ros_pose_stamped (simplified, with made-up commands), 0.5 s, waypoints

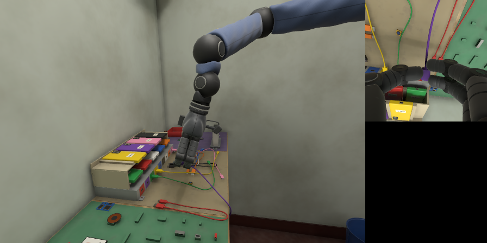R 775 35 931, 29 14 -95, -41 91 1, 6, tips 0 -16 159, 15 9 161, -15 15 161. Base. Camera 495 499 1200, 49 -84 -23, -87 -49 -5
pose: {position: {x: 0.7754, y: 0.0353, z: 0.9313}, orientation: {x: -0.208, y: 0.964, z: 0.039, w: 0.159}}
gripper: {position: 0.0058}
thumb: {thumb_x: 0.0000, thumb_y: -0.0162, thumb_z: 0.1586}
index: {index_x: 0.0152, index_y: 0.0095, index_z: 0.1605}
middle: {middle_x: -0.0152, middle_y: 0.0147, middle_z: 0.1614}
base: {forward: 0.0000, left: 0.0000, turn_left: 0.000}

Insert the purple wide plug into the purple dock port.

pose: {position: {x: 0.8507, y: 0.0235, z: 0.8420}, orientation: {x: -0.158, y: 0.983, z: -0.003, w: 0.089}}
gripper: {position: 0.0000}
thumb: {thumb_x: 0.0000, thumb_y: -0.0082, thumb_z: 0.1538}
index: {index_x: 0.0152, index_y: 0.0036, index_z: 0.1569}
middle: {middle_x: -0.0152, middle_y: 0.0048, middle_z: 0.1567}
base: {forward: 0.0001, left: 0.0000, turn_left: 0.000}
